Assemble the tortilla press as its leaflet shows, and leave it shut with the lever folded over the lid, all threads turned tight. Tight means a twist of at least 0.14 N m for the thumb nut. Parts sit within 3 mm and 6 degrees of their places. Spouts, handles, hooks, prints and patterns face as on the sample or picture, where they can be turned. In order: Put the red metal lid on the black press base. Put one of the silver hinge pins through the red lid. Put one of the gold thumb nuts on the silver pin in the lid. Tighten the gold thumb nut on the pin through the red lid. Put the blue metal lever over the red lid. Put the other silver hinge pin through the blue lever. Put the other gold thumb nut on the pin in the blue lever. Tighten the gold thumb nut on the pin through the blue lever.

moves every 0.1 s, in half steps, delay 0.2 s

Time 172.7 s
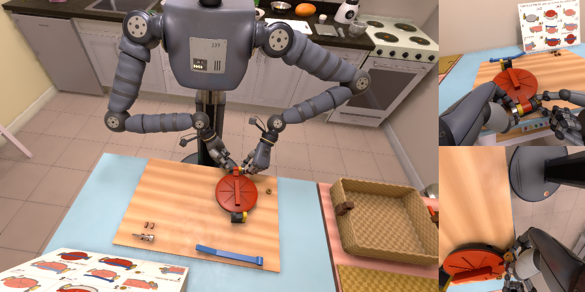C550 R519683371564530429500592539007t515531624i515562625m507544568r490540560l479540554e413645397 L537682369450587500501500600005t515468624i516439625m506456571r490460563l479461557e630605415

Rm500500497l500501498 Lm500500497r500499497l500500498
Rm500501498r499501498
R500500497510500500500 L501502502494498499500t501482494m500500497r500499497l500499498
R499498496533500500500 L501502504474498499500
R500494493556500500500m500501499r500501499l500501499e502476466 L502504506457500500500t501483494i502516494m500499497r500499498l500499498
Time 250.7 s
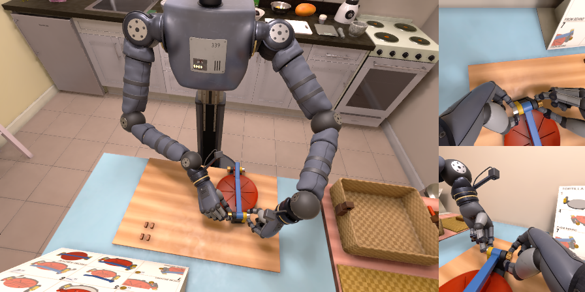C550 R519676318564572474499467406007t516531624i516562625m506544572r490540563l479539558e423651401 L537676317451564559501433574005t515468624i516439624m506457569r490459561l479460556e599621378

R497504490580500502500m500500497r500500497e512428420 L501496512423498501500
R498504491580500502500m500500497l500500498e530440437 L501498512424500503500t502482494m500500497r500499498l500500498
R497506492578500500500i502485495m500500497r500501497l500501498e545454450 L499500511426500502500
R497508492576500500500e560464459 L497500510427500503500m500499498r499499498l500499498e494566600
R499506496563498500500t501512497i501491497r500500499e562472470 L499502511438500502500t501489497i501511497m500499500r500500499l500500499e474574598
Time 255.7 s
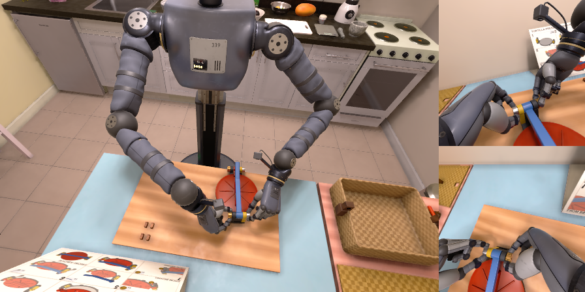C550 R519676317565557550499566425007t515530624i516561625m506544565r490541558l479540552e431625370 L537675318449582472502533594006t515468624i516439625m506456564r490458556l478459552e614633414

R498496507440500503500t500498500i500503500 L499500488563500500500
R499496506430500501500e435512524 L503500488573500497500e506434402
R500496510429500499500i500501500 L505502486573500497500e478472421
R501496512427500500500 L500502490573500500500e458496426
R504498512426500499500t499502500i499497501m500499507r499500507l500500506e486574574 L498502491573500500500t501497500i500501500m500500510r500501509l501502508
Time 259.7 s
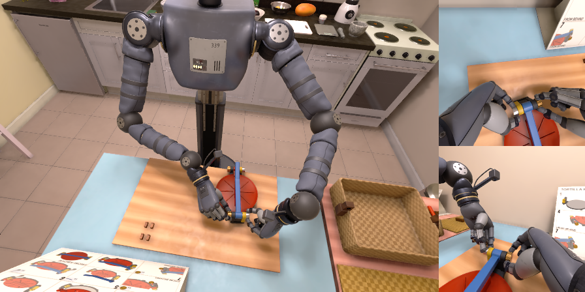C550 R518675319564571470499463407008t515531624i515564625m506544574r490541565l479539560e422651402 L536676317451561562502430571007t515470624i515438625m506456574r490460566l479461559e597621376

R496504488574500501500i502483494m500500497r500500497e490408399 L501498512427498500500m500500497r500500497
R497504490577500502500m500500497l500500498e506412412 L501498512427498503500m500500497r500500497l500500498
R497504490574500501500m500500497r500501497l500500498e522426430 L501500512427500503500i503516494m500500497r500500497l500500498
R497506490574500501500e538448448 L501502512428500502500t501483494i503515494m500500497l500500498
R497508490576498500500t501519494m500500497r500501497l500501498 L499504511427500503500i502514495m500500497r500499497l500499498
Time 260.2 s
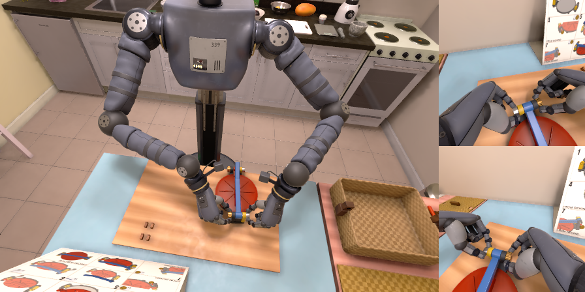C550 R518676318565575511497517402006t515532624i516562625m506544569r490541561l479540555e418631378 L536675317451585519502479598006t516468624i516440625m506456569r490460561l479460555e613623393

R497508492570498499500t501514495i502488496 L499504511431500502500t501488496i501511496r500499498
R498504497546498500500t500505499i500496499m500500501r500499500l501500500 L500504507456500501500t500496499i500504499m500500501r500500501l500500501
R498502501516498501500t500499500i500501500r500500502l500499501 L501504502487500500500t500501500i500499500m500500502
R499500506476500501500t500498500i500502500 L498500494524500499500t500502500i500499500
R498498507444500503500t500497500i500503500r500500501l500500501 L499500488554500499500t500503500i500498500e521434413
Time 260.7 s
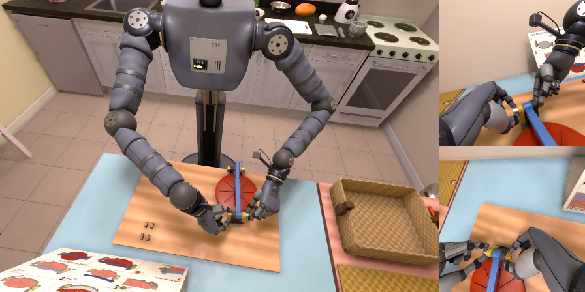C550 R518676317565556551498569428007t516531624i516563625m506544566r490541558l479540553e431622369 L536675318449581470502536593006t516468624i516439625m506456566r490459558l478459552e613634416

R498496507431500502500i500502500e435506520 L502502486569500498500
R500496507432500500500i500501500 L501500489572500498500e488458416
R502496509432500500500i500499500 L503500490570500499500e466488430
R503498510432500500500t499501500i499499501m500500507r500499506l501499505 L498500491570500499500t499500500i499502500m500501507r500500507l501501506e452500431
R503498510430500501500i499498501e497594585 L497502492570500499500t499496499i499503499m500501506r500500506
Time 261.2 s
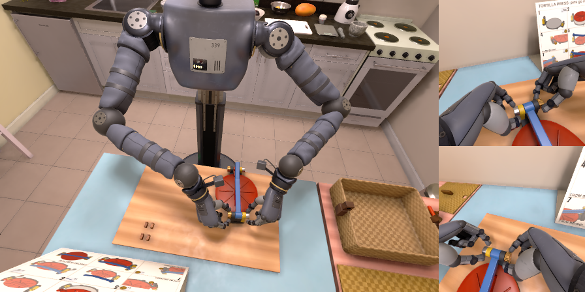C550 R518676318564574521497530405013t516527625i516566625m506544568r490541560l478540554e419625373 L537676317450586508502491600012t516473624i516436625m506456568r490460559l478460554e615623397

R500498507429500499500i499496500e521620620 L497504492572502498500t500489498i500510497m500500503r500499503l501500503
R496502505436502502500t500507498i501494498m500500501e535608627 L498504494562502498500t501482495i502515494m500500497r500500497l500500498
R495506504461502502500t500502500i500498500 L499500496537500499500t502482495i503517494r500500497l501500497
R496506498493502500500t500507498i501492498m500500499r500500499 L500500500504500499500m500500497r500500497
R498504491530502500500t500513496i502484495m500500497r500500497l500500498 L501498504469500499500i503517494m500500497r500500497l501499498
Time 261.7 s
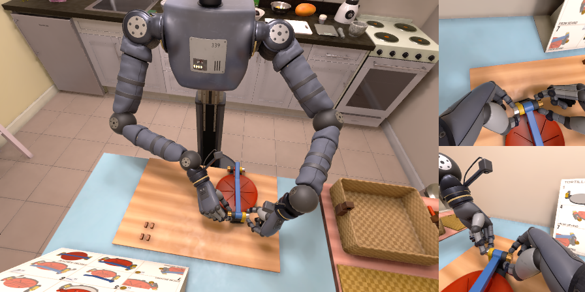C550 R519675319564572475499468405009t515529624i515562625m506544574r490540566l479539559e419648397 L536676317451565559502434575006t515469624i516439624m506457572r490460564l479461558e599622378

R497502490556502500500t500518494i503481493m500500497 L500496507444500500500t502483494m500500497l500500498
R497504490568500500500t501517495i503484494m500500497r500500497l501500497 L500496510433500501500m500500497r500500497l500500498
R497506490574500501500t501517495i503485495m500500497r500500497e500426414 L501496512428498502500m500500497l500500498
R497508490577500502500t500516495i502486495m500500497l501501497e514428423 L501496512427498503500
R497508492576500500500t500515496i502487496m500500497r500500497e531442438 L501498512427500503500m500499497r500499498l500499498
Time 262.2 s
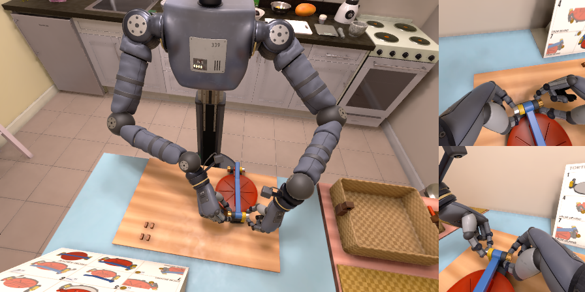C550 R519675318565576495498496400007t516530624i516560625m506544571r490540563l479539557e419640387 L536676317451579537502459591006t515469624i516440625m506457567r490460560l479460554e608623387

R497508492576500500500t499514496i501488496m500500497l500500498 L499500511427500503500
R498510494574498501500m500500497r500501497l500500498 L499500511427500503500
R500508497557498499500t499507498i500494498m500500499r500500499l500500499 L500500510443500501500t501492498i501509497
R501504502530498500500t500501500i501500500m500500502r500500501l500500501 L501500504470500500500t501500500i501500500m500501501r500501501l500501501
R499502506493500500500t501498500i500501500m500500502 L498500497506500498500t500501500i500499500
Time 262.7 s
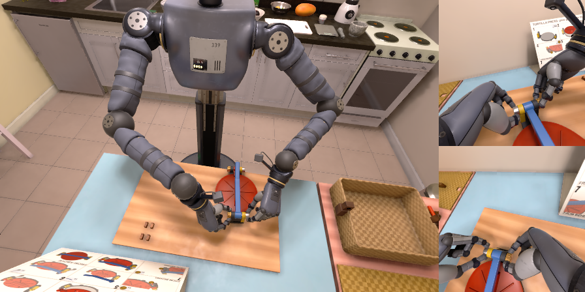C550 R518676317565561545498561421007t516530624i516560625m506544566r490540559l479539553e428626372 L536675318449583479502525597006t515468623i516439625m507455563r491459557l479459552e615631411

R499500508457500503500t501497500i500502500 L498498491542500498500t500501500i500498500r500500501l500500501
R499498508436500502500t500497500i499503500 L500498487564500498500
R499496508427500500500i500503500e439518529 L503502488573498497500e500442404
R502496509427500500500 L503502488573500497500e473478422
R503496510427498500500t498502500i499500500m500500504r500500503l500500503 L500500490574502498500t500499500i499499501m500500503r500500502l501501502e456496426
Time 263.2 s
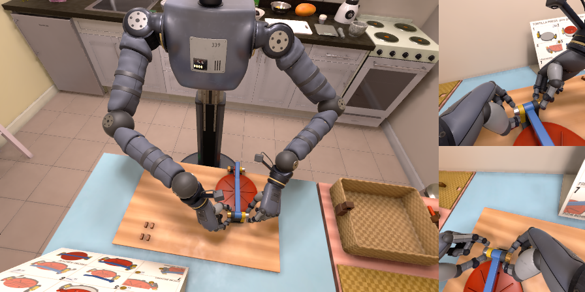C550 R518676318565568535497548412012t517527624i516563625m507544568r490540560l479539554e424628374 L536675317449586491502512599010t515472624i516437625m507456564r491460558l478460553e616626404

R504498512427498500500i499499500m500500507r500500506l500500505e488572573 L498500491574502498500t500498500i499500500m500500510r499500508l501501507
R503498510429500499500t499508498i500494498m500500504r500500505l500500504e512598604 L500504490574502498500t500493499i500506499m500500508r499500506l500501505
R500500507432502500500t501515496i502486496m500500499r499501500l501500500e536606629 L498506491570500499500t501485496i502514495m500499502r500499501l500500501
R498502504453502501500t502520494i503482494m500500497r500500497l501500497e538576602 L498502494544500499500t501480493i503518493m500500497r500500497l501500497
R497504500m500500497r500500497 L499498498t503480494i503516494r500500497
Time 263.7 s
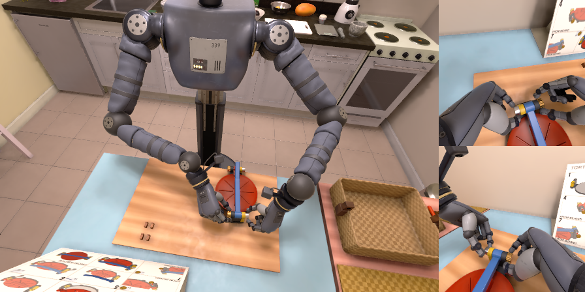C550 R519675318564576486499483402011t515528624i515563625m507544573r491540565l478539558e418642390 L537676317451573548502446584009t515471624i515437625m507457572r490460564l479461558e604622383

R498502494522502499500m500500497r500500497l501500498e491480469 L501496502477500500500m500500497r500500497l501499498
R500502490554502499500m500500497r500500497l500500498e471432406 L501496504446500501500t503482494m500500497r500500497l500500498
R499504488570500499500m500500497l500500498e477414391 L502494509430500501500i503517494m500500497l500500498
R497506490577500502500m500500497r500501497l500500498 L500494510426500502500m500500497r500499497l500500498
R497506490580500502500 L500496510424500503500
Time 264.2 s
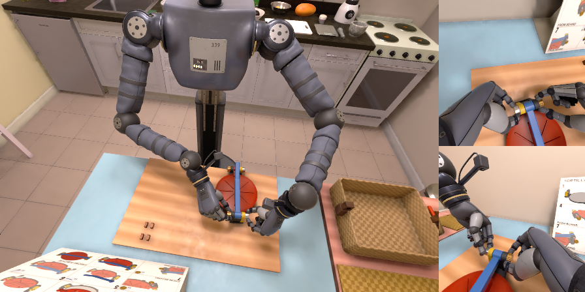C550 R519675318564575484498481402007t515530624i516560624m507544568r490540560l479539555e420645393 L536676317451572548502445584005t515468624i516439625m507456568r490459560l479460555e604622382

R498508491580500499500t501519494m500500497l500501498 L499498511424500503500t502484495i502518493m500499498l500499498
R498508491577498499500r499501498 L499498511426500502500
R498508494576498500500 L496498511427500503500i502519493m500499498r499499499l500499499
R499506498558498501500t501510498i501492498r500501500 L497498510441500502500t500492498i501510497m500500499r500499499
R501504504530498500500t501500500i500501500m500500501r501499501l500499501 L499498506468500502500t500499500i501500500m500501501r500500501l500501501
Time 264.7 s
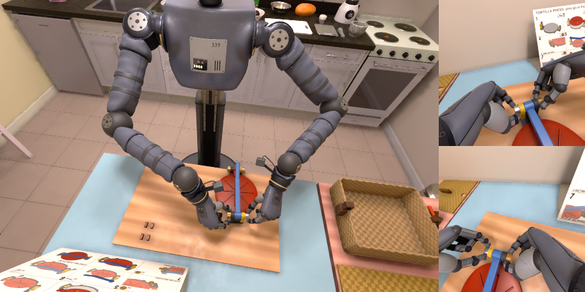C550 R518676317565567536498549413007t515530624i516560624m507544564r490541557l479540552e425629374 L537676318450586491502512599005t516467623i516438625m507456564r490459557l479460552e616627405

R500502507493500500500t501499500i500502500 L499496498504500499500t500502500i501499500r500501501l500501501
R500498510457500503500t501498500i500503500 L498496491542500498500t500502500i501498500
R500498510436500502500 L500500487564500498500e519428400
R500496507427500500500e436518529 L505502486573498497500e498444406
R502496509427500500500 L503502488573500497500t501499499i500499500e474476419
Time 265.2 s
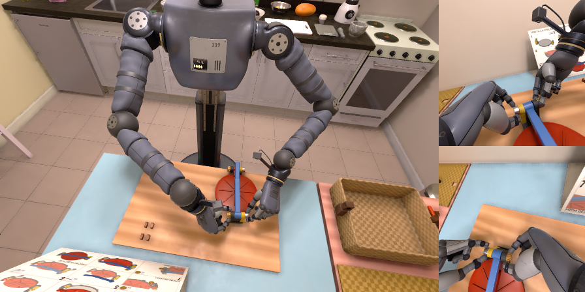C550 R518676318565562544497559419011t516528624i516563625m507544564r491541558l478539553e428627372 L536675318449584480502524597009t515470624i516436625m507456564r490459558l478460552e616630409

R503496510427498500500t499501500i499503501m500500503r500500502l501500502 L501500489573502497500t500499500i499500500m500500503r500500502l501500502e454494424
R504498512429500499500i499499501m499500510r499500508l501500507e488570573 L498502491574502498500t499498500i499501500m499500510r500501508l501501507
R503498510429500499500i499498501e512596604 L500504490573500500500t500493499i500507498m499500508r500501507l501501506
R502500509432500500500t500505499i500497499l500500504e536606629 L498506491569500498500t501487497i502513496m500500502r500500502l500500502
R496502505453502501500t499503500i500498500r500500502e538574602 L498502494546502497500t502481494i503518494m500500497r500500497l501500497
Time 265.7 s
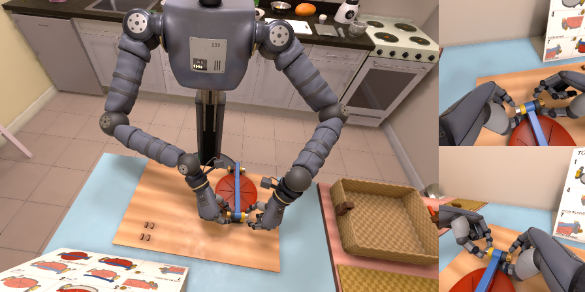C550 R518676318564577496498496400013t516527625i515566626m507543568r491540561l479539555e417637385 L537676317451579538502458591010t516471624i515435625m507457568r490459561l479461555e608623387

R496504501478502501500t500506499i501494499 L499498498520500500500l501499497
Rt500512497i502487496m500500497r500500498l500500498 Lt502483494m500500497r500500497l501499498
R499504498t501520494i503481493r500500497 L497500500i503518494m500500497r500500497l500499498
Rt501517495i502485495m500500497r500500497l501500497 L497500500t502491498i501513496m500500497l500500498
Rt501515496i502487496m500500497r500500497 Lt503493499i501510497m500500497r500499497l500500498
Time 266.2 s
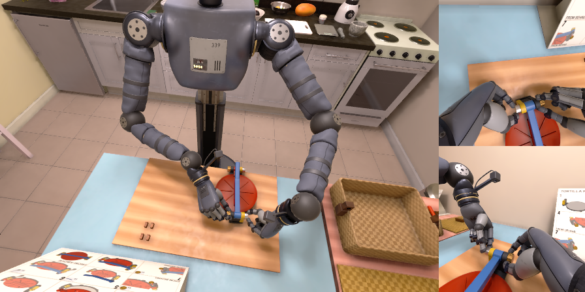C550 R518675319564571470499462408009t516529624i516561625m506544574r490540565l479539559e423652404 L537676317451561563501429570002t515465623i516439625m506457569r490460561l479460555e597621376

Rt500514496i502488496m500500497r500500497l501501498 Lt502492498i501511496m500500497l500499498
Rt500512496i502489496m500500497r500500497l501501498 Lt503491497
R499502498504502499500t500510497i501491497m500500497r500500497l500500498 L498500501496502501500t503490497m500499498r500499499l500499499
R502500496529500498500t500509498i501492498m500500497l500500498e480464445 L500498503472500499500l500499499
R501500492557500499500t500512497i501490497m500500497r500501497l500500498e466420390 L500496507443500501500i502512497m500499499r499499499
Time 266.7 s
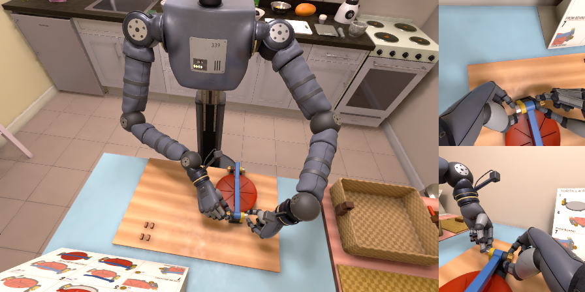C550 R518675319564571469498462408008t516529624i516560625m506544569r490540561l479540555e423653404 L536676317451561562501429570002t514465624i516439625m506457564r490459557l479459552e597621376

R499502488571500501500t501513496i502489496m500500497l500501498 L501496512428500502500m500499499r499499499
R498506491577500502500t502512497i502490497m500500497 L500496513426500502500t502491498i502511497
R500506493578498500500i501492498r499501499l500501499e514430423 L500498513424500503500t500493498i501508497
R500506493577498499500t502516495i501488496l500501499 L497500512424500503500t498497499i500501499m500500501
R500506493574500498500t502515496m500501499r500501499 L496500511427500503500t498499500i500499500m500501502r500500501l501501501
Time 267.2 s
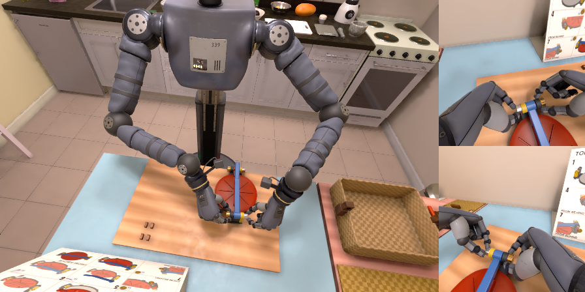C550 R518676318564576505497509400009t515529624i516560625m506544564r490541557l479541552e419636383 L537675317451583526502471596000t517464624i516443624m507455562r490458556l478458551e611622391

R501506494573500500500t503513496i502489496r500502499 L494502512427500503500t499501500m500501503r500500502l501501502
R502504499557498499500t503507499i501495499r500501500 L496502511441500502500t500502500i500498501
R504502505532498498500t501502500i500501501m500499501r500499501 L499504508470500500500t500505501i499495501m500500502r500500503l501502502
R503500508496500501500t501500499i499502500 L496502498506500501500t500509501i499492501m500500507r500501503l501501505
R501500512458502502500t501499499i499503500r500499500 L494502492542500498500t500510502i499492501m500500505r500502507l500500504
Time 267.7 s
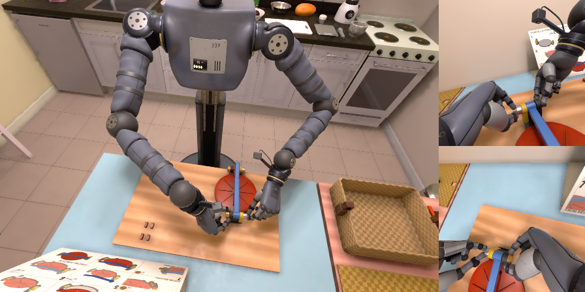C550 R518676317565557550498567426011t513527625i516560625m506545563r490543556l478542551e431625371 L537675318449581472503534594000t515462623i516443624m507456565r490458558l479459553e614634415

R499498511437502503500t501498499i499504500e432516527 L496504488565502496500t501510502i499494501l500500503
R496496511430502501500e436516529 L497504487572502495500t502509502i500498500m500500502r500501503l500500502e497440401
R499496511427502500500t500499500e449530539 L499500486572502495500t501503500r500500502e471478419
R500496513427502500500t500503500i500499500m500499511r500499509l501497509 L496502491573502497500t500496500i500504500m500500503r500500501l500501502e453498425
R501492514427502500500t501515497i502487496m500499509r500499508l501498507 L496502491572502498500t501487497i501509498r500499500l500500501e440498422
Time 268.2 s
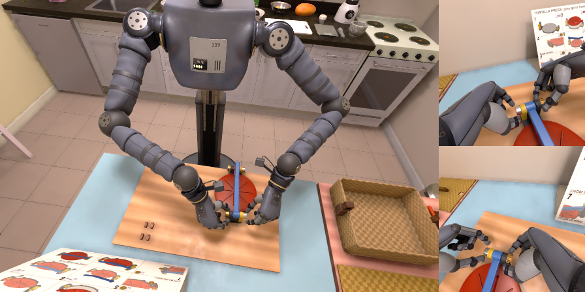C550 R517676318564573526495537407015t515524624i515564625m506544564r490541557l478542551e421628375 L536676317451587503503498600014t515474625i515434626m507456571r490460565l479460558e616623398

R501494514430500498500t503529490i505473489m500500504r500500504l500499504e499584591 L496502491567502499500t500496500i500502500r500499500l500500501
R499496508453500498500t504540481i507465480m500500497r500500497l500501498e508568577 L495500494546502500500t501493498i501506498r500500499
Rt504537482r500500497 Lt503482494i503516494m500500498r500500497l501500498
R502494496518500497500i507465480m500500497r500500497l501501498 L498500504477500500500t504472488i505527488m500500497
R501494492552500495500t503534485i506467483m500500497r500500497l501501498 L499496508446500501500t504476490i504524490m500500497r500500497l501500497
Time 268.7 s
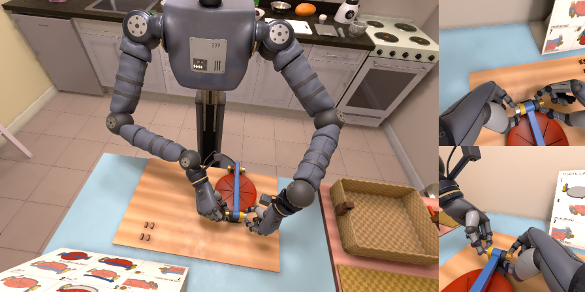C550 R517676319562576481495480402006t516530623i516560624m506543570r490540562l479540557e417644392 L535676317453571553505443582007t514469624i516438625m507456574r490459566l478461560e602622380

R501496492569500495500t504531486i506471485m500500497l500501498e499430423 L500496513430500504500t504474489i504524489m500500497r500500497l501500497
R501498492574500494500t504529488i504475488m500500497r500501497l500500498 L499498511425498504500t503481493i504520491m500500497
R501500492575500496500t504523492i503480492l500500498e523438437 L499498511424500506500t501483494i503520492m500500497r500500497l500500498
R500500493575498496500t504519494i503484494m500501498l500501498 L494500512425502507500t499487496i501516494m500500497l500500498
R501504494575498496500t504518495i502486495r499501499 L491502512425502507500t498491497i500508497m500500497r500499498
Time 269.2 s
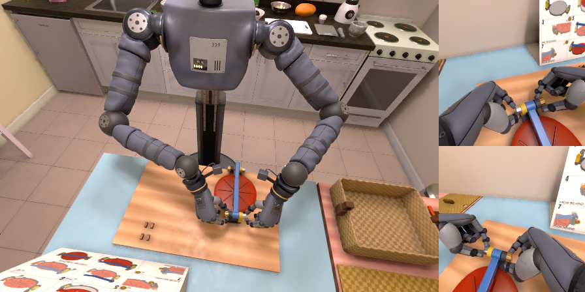C550 R516677318565575513493523403007t514529623i516559624m507543565r490541558l479541553e418632379 L536676317452586517505484599001t517465623i518441624m507456569r490460561l479461555e613623394

R503502498559498495500t502510498i501493498 L493500513441500505500t502498500i501502499m500500499
R504498505530498497500t501502499i499501500m500499501r500500501l500499501 L495498514468500504500t504505501i500496501m500500502r500500501l500500501
R503496508494500499500t503502499i500503501l500499501 L493496508491502502500t503507501i500495501m500500502
R503494510460500503500t503500499i500504501 L492496503507502500500t503508502i500495501
R503494510440500503500t502499499i500503500 L491496502516500501500
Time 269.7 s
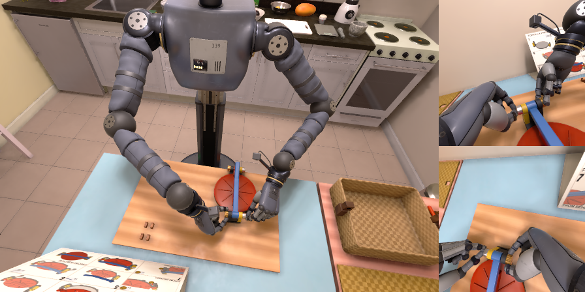C550 R516676317567555550495570429011t511526625i516559623m507544564r490542557l478542552e429625370 L536676317449581471505537593000t515459621i517445623m507456567r490459559l479461554e613635415

R503492510431500502500 L493498500518500501500t503505501
R503494510446500501500 L496498501516500501500t504505501
R503494508474500499500t501499500m500500501l501500501 Lt505506501
R500498503492500499500t501500501i499502501m500500505r500500502l500500502 L496498505
Rt501500501i499503501m500500506 Lt506506501
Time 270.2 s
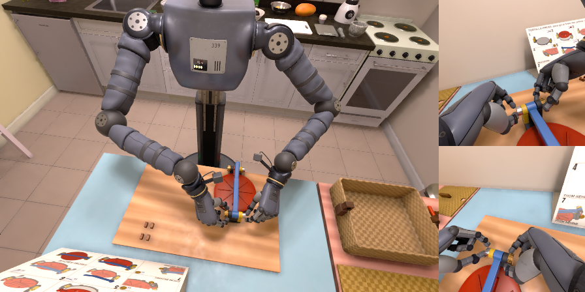C550 R517676318565574518494529405013t513525623i516563624m507543565r490541558l478541552e418629376 L535675317449584480505526596001t515464622i517440624m507456568r490460560l478461555e615631409

Rt501504501i499501501m499501508r500499508l501498506 Lt500504502i498497501m499501506r500500506l500500505
Rt501503500i500499500 Lt500497500i500504499m499501505r500500504l500500504
Rt502513497i502488497m500501501r500500503l501499503 Lt501489498i501512496m500500501r500499501l501500500
Rt503522493i504479493m500500497r500500497l500501498 Lt502485495i502517493m500500497r500500497
Rt503527490i504476490r500500497l501500497 Lt503485495i502515494
